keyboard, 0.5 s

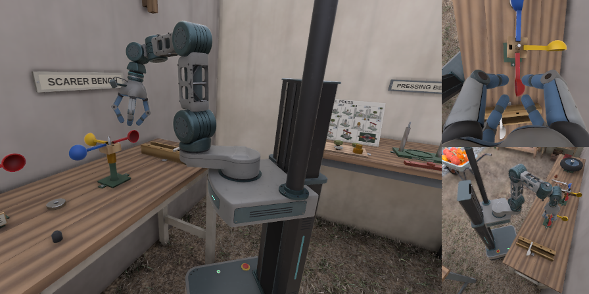R -362 205 877, -18 98 -10, -31 5 95, 44, tips 0 -31 157, 31 0 157, 0 31 157, -31 0 157. Base. Camera 444, 1 33 94, 100 -4 0

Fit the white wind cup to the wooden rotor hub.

> d74 f35 w80 i11 e1 j2 x1
